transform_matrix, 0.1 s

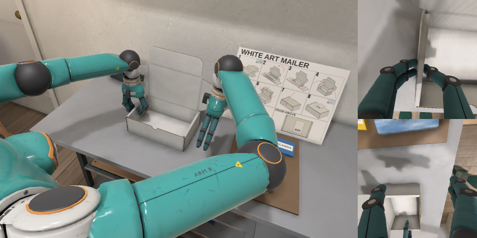R 537 -308 947, 0 9 -100, -100 0 0, 126, tips 0 -75 146, 12 74 147, -12 74 147. L 609 12 858, 7 0 -100, -1 -100 0, 7, tips 0 16 145, 12 -7 146, -12 -7 146. Base. Camera -47 -401 1503, 71 24 -67, 37 -93 5
right matrix: 0.002 -1.000 -0.001 0.537 -0.996 -0.002 0.087 -0.308 -0.087 0.001 -0.996 0.947; gripper: 0.126; thumb: 0.000 -0.075 0.146; index: 0.012 0.074 0.147; middle: -0.012 0.074 0.147
left matrix: 0.998 -0.006 0.069 0.609 -0.006 -1.000 0.004 0.012 0.069 -0.005 -0.998 0.858; gripper: 0.007; thumb: 0.000 0.016 0.145; index: 0.012 -0.007 0.146; middle: -0.012 -0.007 0.146
base: 0.000 0.000 0.000

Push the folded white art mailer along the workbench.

right matrix: 0.002 -1.000 -0.002 0.537 -0.996 -0.002 0.087 -0.307 -0.087 0.002 -0.996 0.947; middle: -0.012 0.073 0.147
left matrix: 0.998 -0.005 0.069 0.609 -0.006 -1.000 0.004 0.012 0.069 -0.004 -0.998 0.858; gripper: 0.010; thumb: 0.000 0.019 0.145; index: 0.012 -0.010 0.146; middle: -0.012 -0.010 0.146
